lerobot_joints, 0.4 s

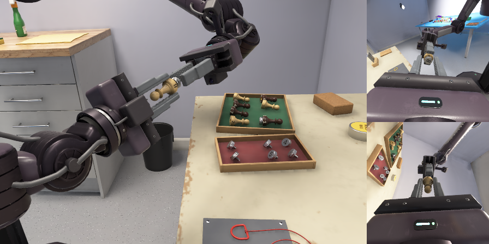R joints 33 -11 -34 65 -61 13 75, 443 286 192, -14 98 13, -41 -18 89, 26. L joints 45 89 -65 94 -24 75 -150, 441 318 201, 12 -98 -15, -96 -7 -28, 31. Torso joints 692. Camera 803 -10 350, -67 61 -43, 69 72 -5
{"right_j1.pos": 32.7, "right_j2.pos": -10.8, "right_j3.pos": -33.7, "right_j4.pos": 64.8, "right_j5.pos": -61.4, "right_j6.pos": 12.8, "right_j7.pos": 75.5, "right_grip.pos": 23, "left_j1.pos": 45.3, "left_j2.pos": 89.4, "left_j3.pos": -65.2, "left_j4.pos": 93.5, "left_j5.pos": -24.4, "left_j6.pos": 75.5, "left_j7.pos": -150.5, "left_grip.pos": 28, "t1.pos": 691.9}

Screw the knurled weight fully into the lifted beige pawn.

{"right_j1.pos": 33.7, "right_j2.pos": -9.5, "right_j3.pos": -36.2, "right_j4.pos": 65.3, "right_j5.pos": -59.2, "right_j6.pos": 14.9, "right_j7.pos": 66.2, "right_grip.pos": 0, "left_j1.pos": 44.9, "left_j2.pos": 89.1, "left_j3.pos": -64.4, "left_j4.pos": 93.0, "left_j5.pos": -26.2, "left_j6.pos": 75.6, "left_j7.pos": -140.8, "left_grip.pos": 28, "t1.pos": 692.0}
